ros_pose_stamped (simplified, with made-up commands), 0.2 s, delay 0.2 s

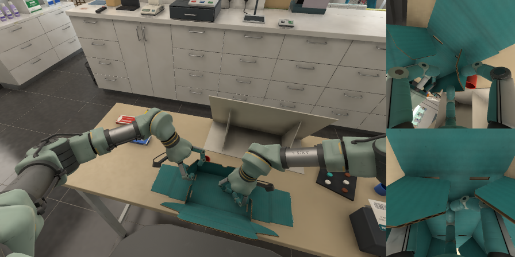R 445 -48 -1, -1 17 -98, -86 51 9, 5, tips 0 -11 128, 8 4 128, -11 6 131. L 472 104 61, -7 -51 -86, 33 80 -50, 45, tips 0 30 132, 26 -16 132, -26 -15 133. Base. Camera 104 19 669, 68 16 -71, 23 -97 0
right_pose: {position: {x: 0.4447, y: -0.0482, z: -0.0010}, orientation: {x: -0.491, y: 0.867, z: 0.077, w: 0.041}}
right_gripper: {position: 0.0054}
right_thumb: {thumb_x: 0.0000, thumb_y: -0.0110, thumb_z: 0.1277}
right_index: {index_x: 0.0075, index_y: 0.0039, index_z: 0.1279}
right_middle: {middle_x: -0.0110, middle_y: 0.0062, middle_z: 0.1309}
left_pose: {position: {x: 0.4725, y: 0.1043, z: 0.0611}, orientation: {x: 0.170, y: 0.949, z: -0.264, w: 0.012}}
left_gripper: {position: 0.0446}
left_thumb: {thumb_x: 0.0000, thumb_y: 0.0300, thumb_z: 0.1322}
left_index: {index_x: 0.0262, index_y: -0.0156, index_z: 0.1321}
left_middle: {middle_x: -0.0264, middle_y: -0.0151, middle_z: 0.1328}
base: {forward: 0.0000, left: 0.0000, turn_left: 0.000}

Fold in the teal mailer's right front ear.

right_pose: {position: {x: 0.4420, y: -0.0483, z: -0.0083}, orientation: {x: -0.491, y: 0.867, z: 0.080, w: 0.037}}
right_gripper: {position: 0.0133}
right_thumb: {thumb_x: 0.0000, thumb_y: -0.0152, thumb_z: 0.1323}
right_index: {index_x: 0.0126, index_y: 0.0070, index_z: 0.1325}
right_middle: {middle_x: -0.0126, middle_y: 0.0072, middle_z: 0.1324}
left_pose: {position: {x: 0.4736, y: 0.0645, z: 0.0672}, orientation: {x: 0.105, y: 0.955, z: -0.275, w: -0.033}}
left_gripper: {position: 0.0442}
left_thumb: {thumb_x: 0.0000, thumb_y: 0.0292, thumb_z: 0.1319}
left_index: {index_x: 0.0257, index_y: -0.0150, index_z: 0.1320}
left_middle: {middle_x: -0.0261, middle_y: -0.0147, middle_z: 0.1328}
base: {forward: 0.0000, left: 0.0001, turn_left: 0.000}
